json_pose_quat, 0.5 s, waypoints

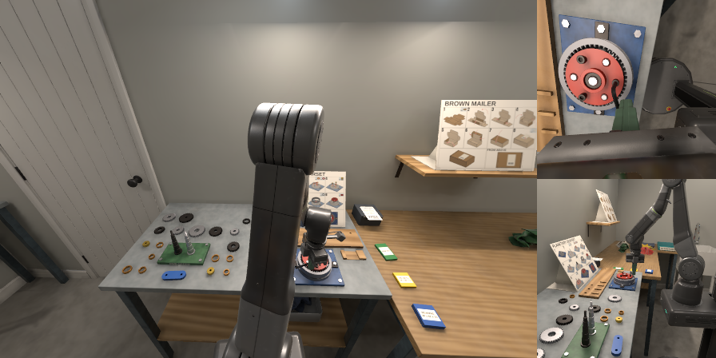R 335 -208 942, 0 0 -100, -100 -9 0, 0. Base. Camera -79 -9 1552, 87 -8 -48, -9 -100 0
{"arm": {"position": [0.335, -0.208, 0.942], "rotation": [0.002, 0.739, -0.674, 0.000], "gripper": 0.000}, "base": [0.000, 0.000, 0.000]}

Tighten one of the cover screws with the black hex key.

{"arm": {"position": [0.342, -0.205, 0.949], "rotation": [-0.001, 0.743, -0.669, 0.000]}, "base": [0.000, 0.000, 0.001]}
